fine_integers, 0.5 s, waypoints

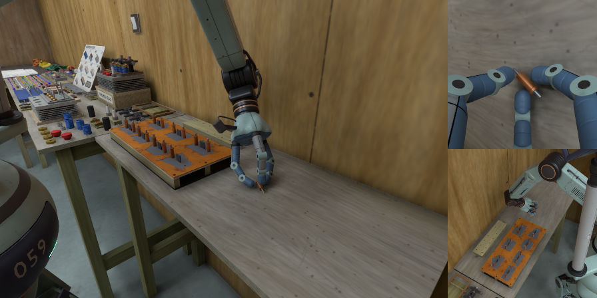R 427 194 -11, 12 -63 -77, -14 75 -64, 21, tips 0 -18 147, 16 9 147, -16 10 146. Base. Camera 343 -292 289, 2 91 -42, 100 -3 -2
42731,19393,-1070,-2628,28815,-10472,2125,0,-1817,14684,1611,938,14685,-1637,978,14639,0,0,0

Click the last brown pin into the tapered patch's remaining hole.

42729,19399,-1244,-2621,28815,-10466,693,0,-1021,14587,841,535,14497,-1069,588,14635,2,-2,0
